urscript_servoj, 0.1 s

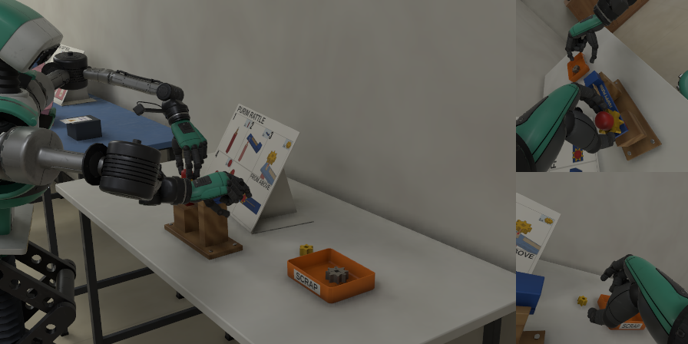R joints 100 41 -119 123 -9 -75 125, 548 -52 916, 64 22 -73, 76 -10 64, 35, tips 15 12 124, 15 81 125, 6 44 74, -10 40 66, -21 39 59. L joints 119 67 -115 112 116 -51 -37, 463 177 928, 0 1 -100, -32 95 1, 42, tips 15 -18 124, 24 -75 126, 6 -75 126, -10 -40 65, -22 -40 59. Torso joints 220. Base. Camera 235 -1553 1484, 23 92 -31, 97 -24 -2
servoj([1.7390, 0.7214, -2.0685, 2.1533, -0.1657, -1.3041, 2.1870]) # right
rq_move(161) # right
set_thumb([0.015, 0.012, 0.124]) # right
set_index([0.015, 0.081, 0.125]) # right
set_middle([0.006, 0.044, 0.074]) # right
set_ring([-0.010, 0.040, 0.066]) # right
set_little([-0.021, 0.039, 0.059]) # right
servoj([2.0699, 1.1701, -2.0011, 1.9617, 2.0238, -0.8815, -0.6513]) # left
rq_move(144) # left
set_thumb([0.015, -0.018, 0.124]) # left
set_index([0.024, -0.075, 0.126]) # left
set_middle([0.006, -0.075, 0.126]) # left
set_ring([-0.010, -0.040, 0.065]) # left
set_little([-0.022, -0.040, 0.059]) # left
set_torso([0.220])
set_base([0.000, 0.000, 0.0000])

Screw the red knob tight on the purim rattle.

servoj([1.7352, 0.7186, -2.0702, 2.1479, -0.1675, -1.3021, 2.1895]) # right
servoj([2.1535, 1.2328, -2.0808, 2.1297, 1.6152, -0.7707, 0.0239]) # left
set_ring([-0.010, -0.040, 0.066]) # left
set_little([-0.021, -0.040, 0.059]) # left
